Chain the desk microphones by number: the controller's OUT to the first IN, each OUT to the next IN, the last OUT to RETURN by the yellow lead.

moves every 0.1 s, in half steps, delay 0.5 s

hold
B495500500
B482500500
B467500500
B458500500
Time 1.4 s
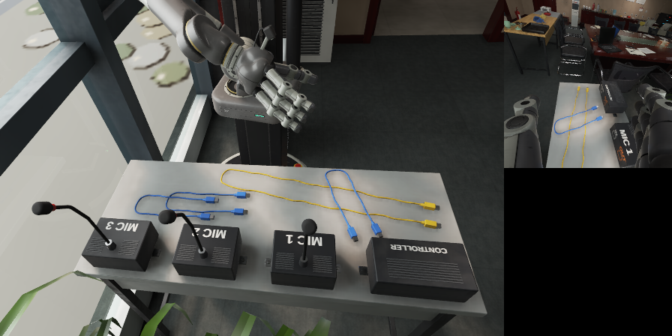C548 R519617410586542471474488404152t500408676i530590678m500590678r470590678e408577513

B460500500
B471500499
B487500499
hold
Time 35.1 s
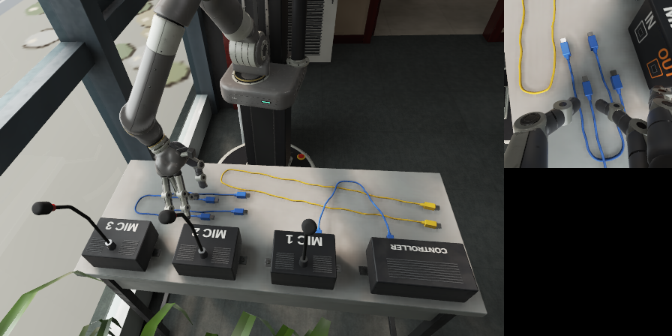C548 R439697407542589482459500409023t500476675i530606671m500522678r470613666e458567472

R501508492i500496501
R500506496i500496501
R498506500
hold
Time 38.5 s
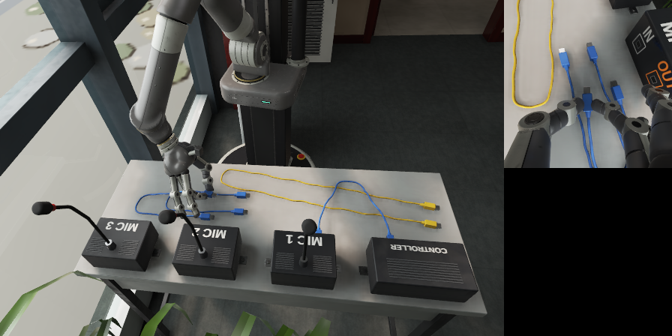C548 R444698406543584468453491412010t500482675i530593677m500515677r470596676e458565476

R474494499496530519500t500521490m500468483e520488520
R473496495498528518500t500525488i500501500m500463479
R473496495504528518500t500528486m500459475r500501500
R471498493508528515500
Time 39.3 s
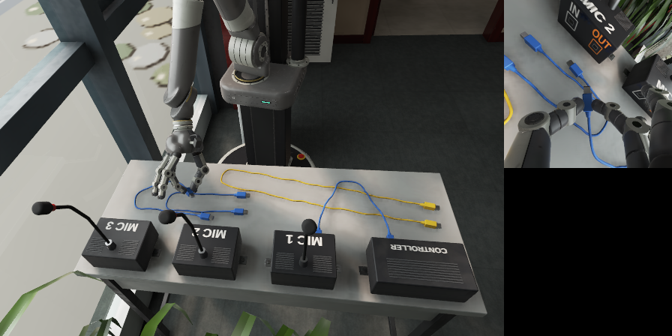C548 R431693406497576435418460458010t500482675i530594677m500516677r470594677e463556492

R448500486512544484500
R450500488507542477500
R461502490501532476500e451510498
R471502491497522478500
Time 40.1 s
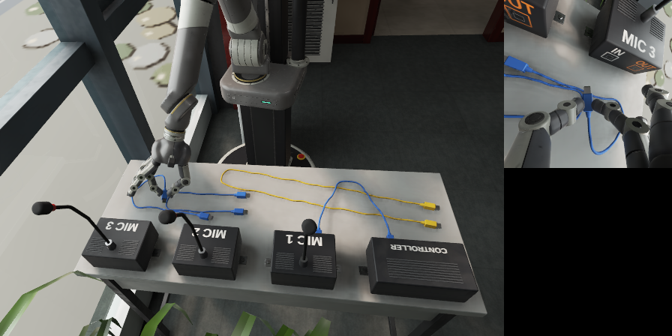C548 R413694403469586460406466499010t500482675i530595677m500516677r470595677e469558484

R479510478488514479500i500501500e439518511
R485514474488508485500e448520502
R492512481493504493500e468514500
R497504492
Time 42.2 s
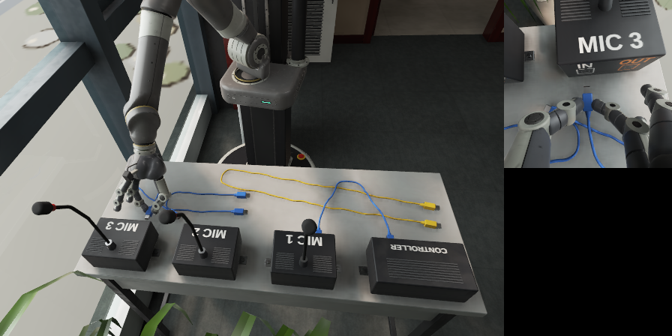C548 R403698391489589455404502528011t500481675i530593677m500516677r470594677e445566483

R497500490
R499500492
R501498492
Rt500516493i500501499m500477489
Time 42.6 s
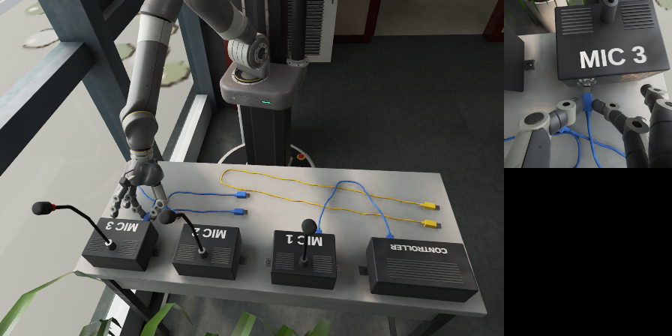C548 R402698386489589455404502527011t500481675i530593677m500516677r470594677e445568479

R500500496t500519492m500472487
Rt500521490m500468483
Rt500524488m500464480
R500500496t500528485m500459475
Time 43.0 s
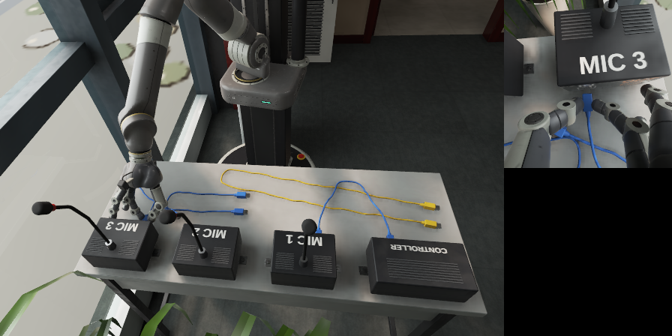C548 R402698385489589455404502528011t500481675i530593677m500516677r470594677e445568478

R499500490500502500500t500528486
R498502486500506500500
R498502482498508500500t500527486
R498502480498506502500
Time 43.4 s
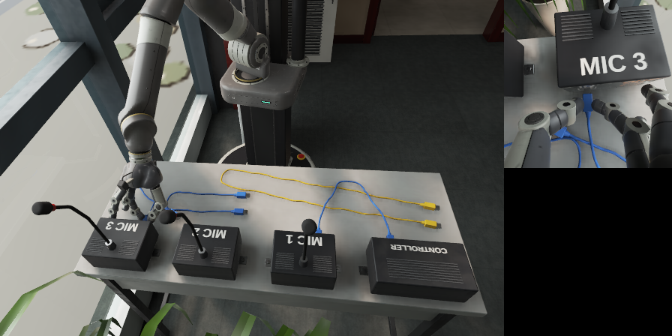C548 R402698384489589455404502528010t500482675i530594676m500516677r470594677e445569478

R495504478
R495504476
hold
R496504486
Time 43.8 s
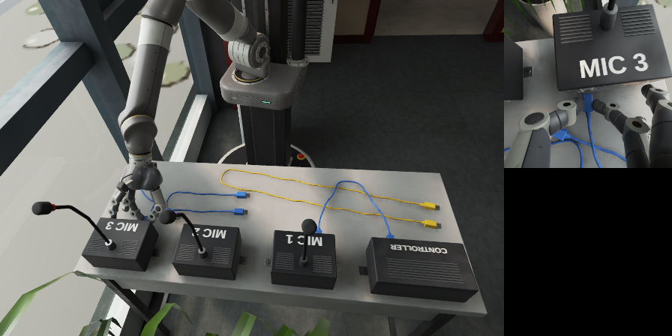C548 R402698383488589456405502530010t500483674i530594676m500516677r470594677e446569476

R497502490
R498500496
R498498500
R498498502
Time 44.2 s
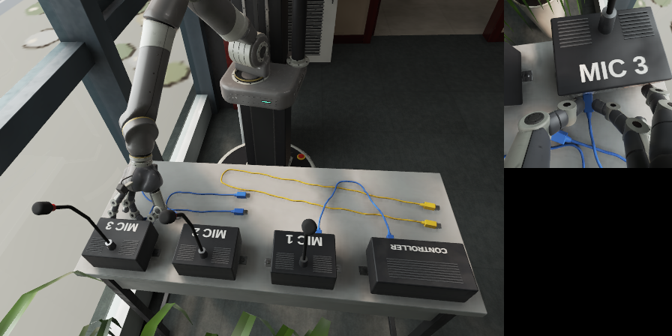C548 R402698382486589456405501532010t500483674i530594676m500516677r470594677e448570474

hold
hold
hold
Rt500519491m500469484
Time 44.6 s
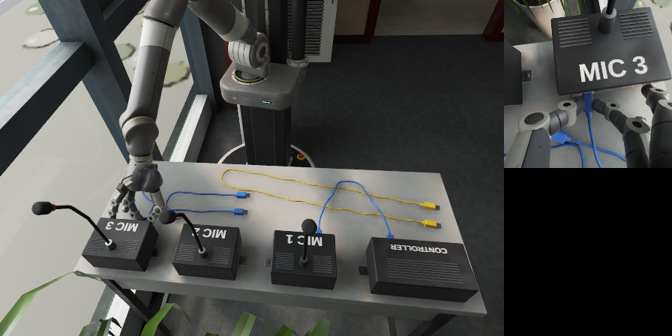C548 R402698382486588455405501532010t500483674i530594676m500516677r470594677e448569475

Rt500506498m500490497
Rt500499500m500501500
R500500500t500498500m500502500
Rt500497500m500503500
Rt500496500i500502499m500504500r500502499
Rt500494500i500515492m500506500r500515492
Rt500495501i500517491r500520489
Rt500497501i500517490r500520488
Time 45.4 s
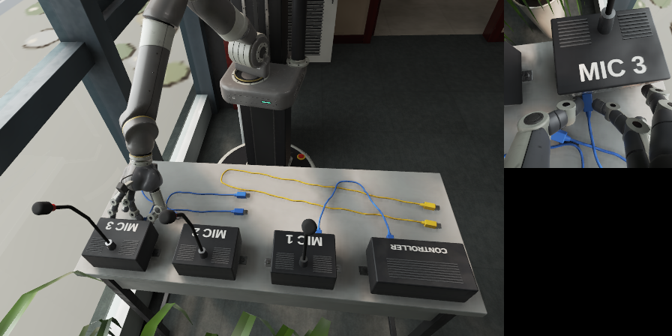C548 R401698382486588455405501532013t500481675i530594676m500517678r470594677e448569475

Ri500515490r500515489
Ri500513490r500511491
Ri500510492r500508494
R502494502
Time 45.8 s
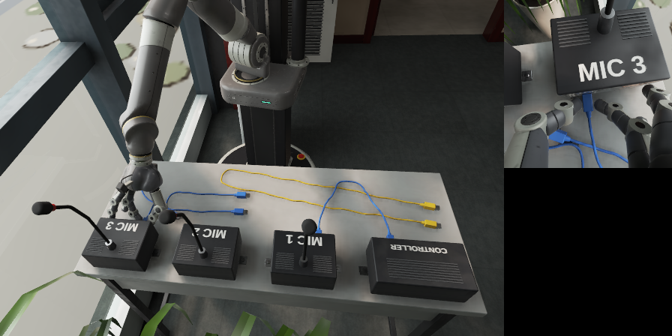C548 R401698382486588455405501532021t500477675i530598675m500521678r470598675e448569475

R507476511r500502498
R517462524502498500500
R542462548504492500500
R566474567508484499500
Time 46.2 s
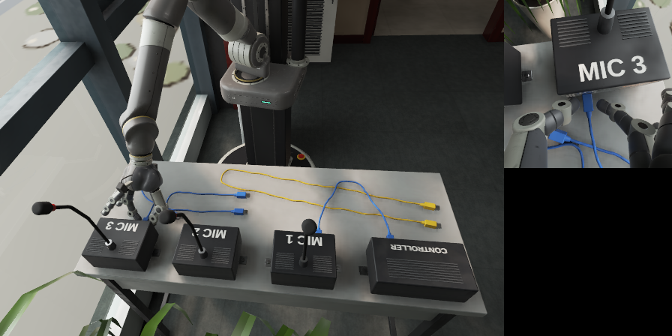C548 R401698382486588455405501532027t500474676i530619662m500524678r470620661e448569475

R581486573510480501500
R588496566514476500500
R595500557520474500500
R600500549524474501500
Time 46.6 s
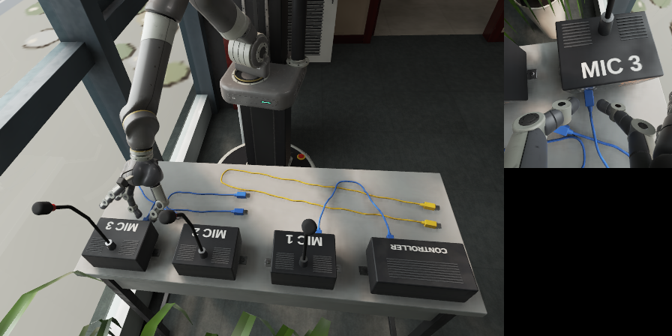C548 R403693385486588455405501532028t500474676i530624657m500525678r470624657e451566479

R605500540524476501500
R607500536524476499500
R607500534522476497500
R608500530515476494500
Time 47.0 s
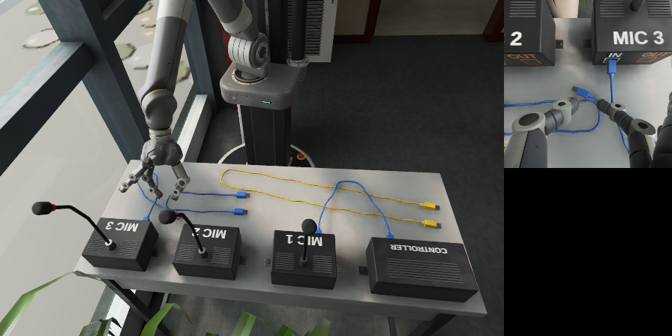C548 R420689400492591460402499518028t500474676i530624657m500525678r470624657e459557490

R610500530507476491500
R610498528500476486500
R609498524490476481500
R608498514483476478500t500499500
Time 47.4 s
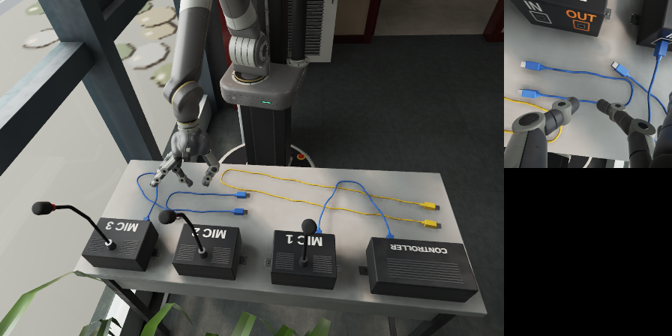C548 R442689410497597474400496499028t500474676i530624657m500525678r470624657e470554494

R600498496479478478500
R594500481478478480500
R570512476480482484500
R543528475484486488500e459514458
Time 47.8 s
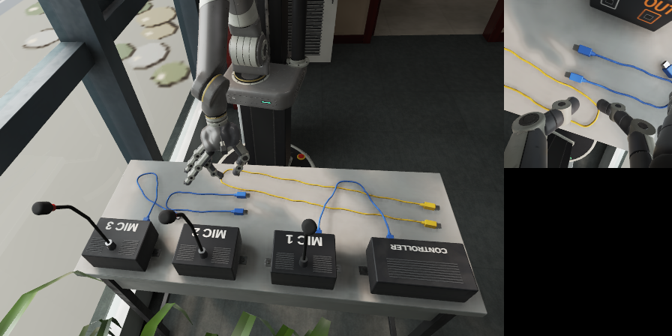C548 R469689418508597479402504479028t500474676i530624657m500525678r470624657e476551502

R520524482491490491500e460514464
hold
hold
hold
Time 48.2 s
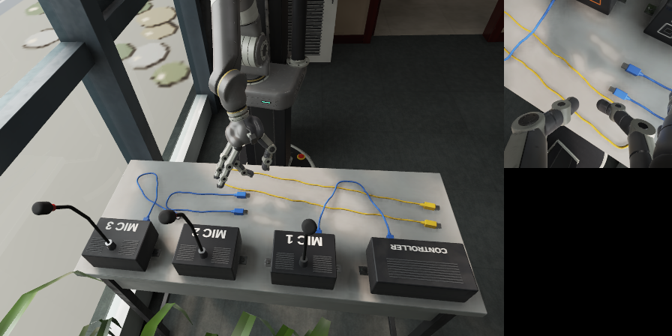C548 R489689417524592469408512464028t500473676i530624657m500525678r470624657e477551503

hold
hold
R508502479
R515504456
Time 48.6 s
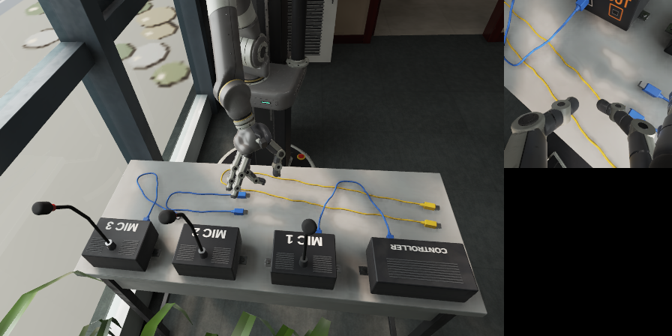C548 R495693414531588465411514456028t500473676i530624657m500525678r470624657e471553497

R523508437
R526510431
R522520445498500500500
R512530466
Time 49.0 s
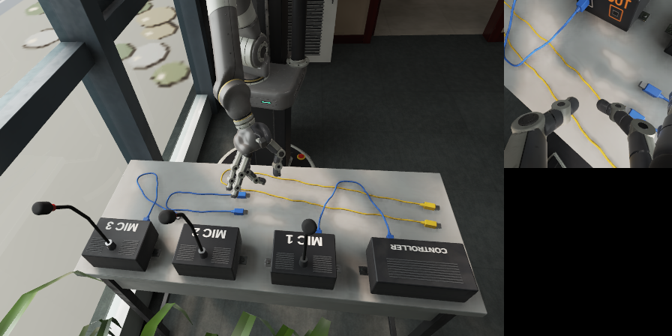C548 R495693414532588465411514456028t500473676i530624657m500525678r470624657e471553497

R504528485
R502518496
R502508502r500498502
R504506504r500498502
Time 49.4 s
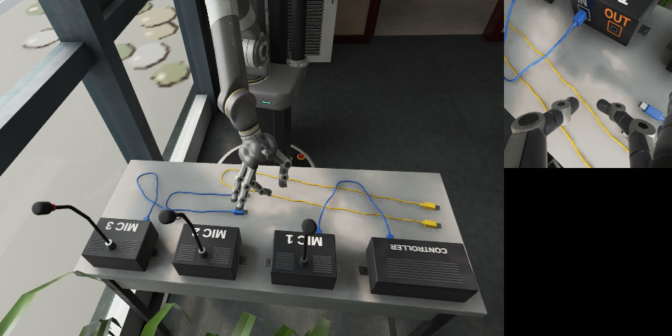C548 R499694401532588465411515456028t500473676i530624657m500525678r470624657e470556487

R511504509r500498502
R524502515
R541502523
R554502528r500496504
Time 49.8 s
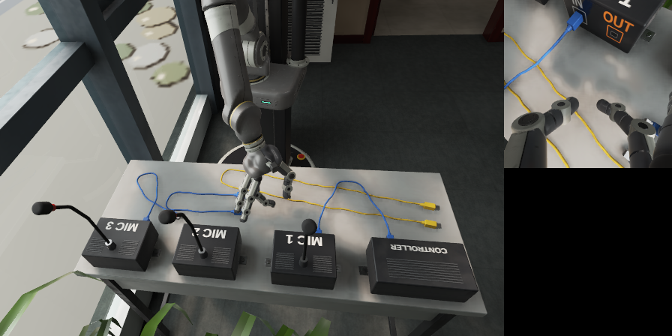C548 R501700397531588464411513456028t500473676i530624657m500525678r470625656e468560480

R558502532
R556500532r500494506
R545500525r500493507
R532500518r500494506
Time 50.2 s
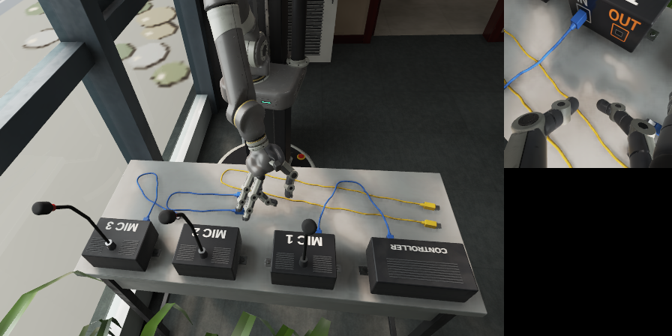C548 R504700398530588464411512456028t500473676i530624657m500525678r470627654e469560481

R517496510r500496504
R509488505
R502480502r500497503
R496472498r500496503
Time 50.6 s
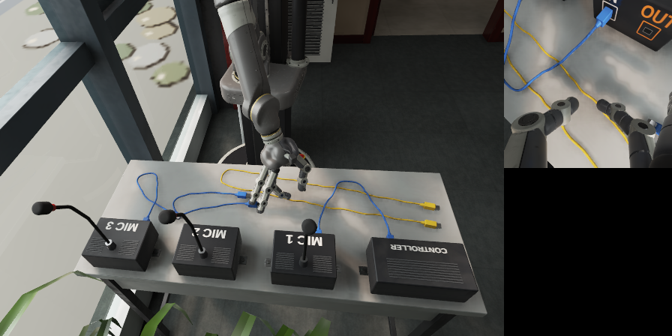C548 R515700405530588464411512456028t500473676i530624657m500525678r470628654e472558482

R471472497500492500500r500500499
R445476494498482502500r500502498
R422488491496470502500
R412500490494458505500
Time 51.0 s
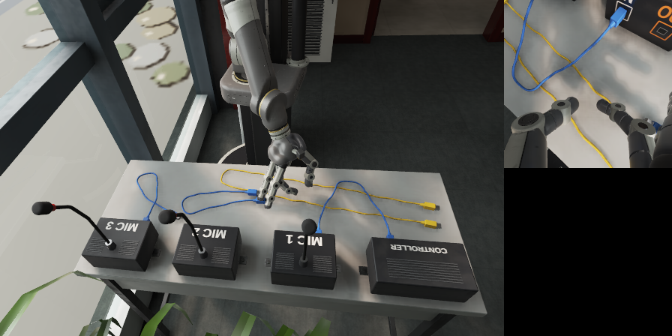C548 R519699407531588464411513456028t500473676i530624657m500525678r470625657e475557484

R408504488495454507500
R408504488495452507500
R408504490495452507500
R410508490495454507500
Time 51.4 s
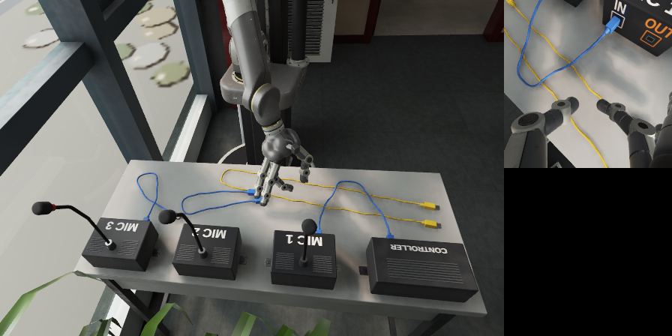C548 R513693406533588465414512450028t500473676i530624657m500525678r470623658e475555490

R435516491495464507500
R461522494496474504500
R484516498498486502500
hold
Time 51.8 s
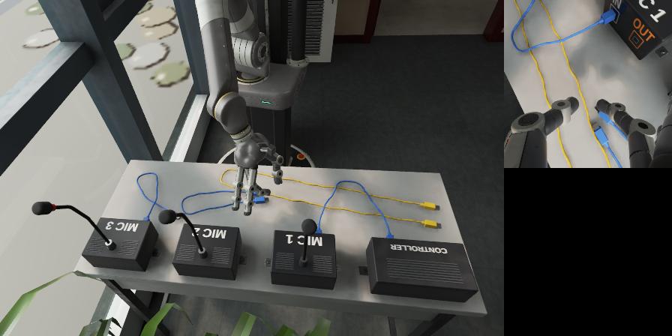C548 R494693404539588474436506424028t500473676i530624657m500525678r470625657e464558487

hold
hold
R516492512502502500500
R533486528504502500500
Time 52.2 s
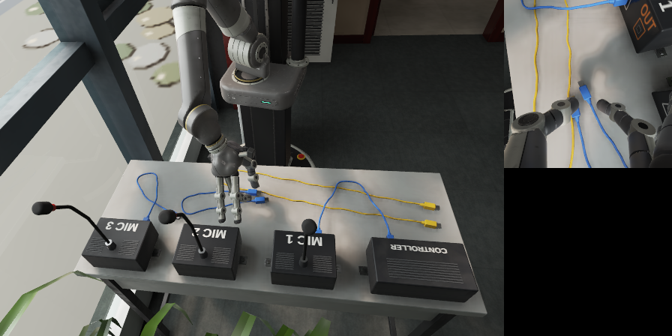C548 R479697402542589482460500408028t500473676i530624657m500525678r470625657e454563482

R551480542506500497500
R562480551509500495500
R567488555510500497500
R569500556510500497500
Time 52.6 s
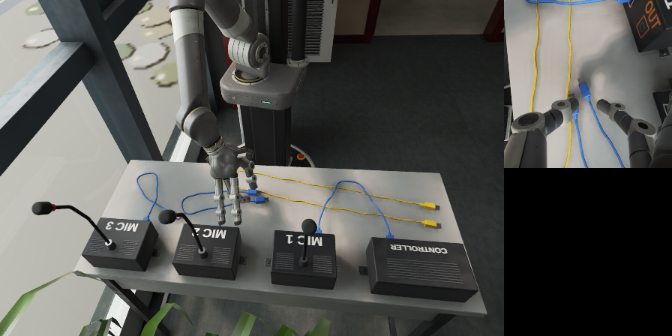C548 R479697402542589482461500408028t500473676i530624657m500525678r470625657e454563481

R567506557509500495500
R560510551509502495500
R543522537
R527532523504500498500
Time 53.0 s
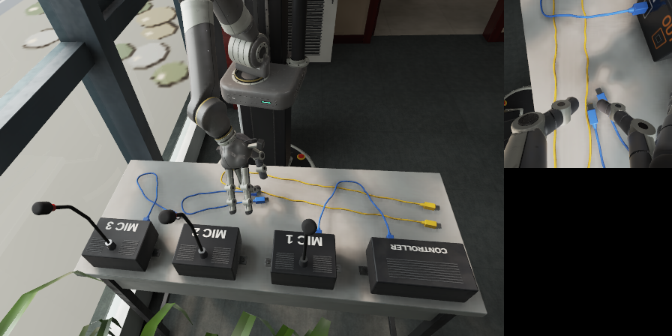C548 R489693411544589486461505408028t500473676i530624657m500525678r470625657e460559487

R511528511
R502518502
R500508500
R502506498
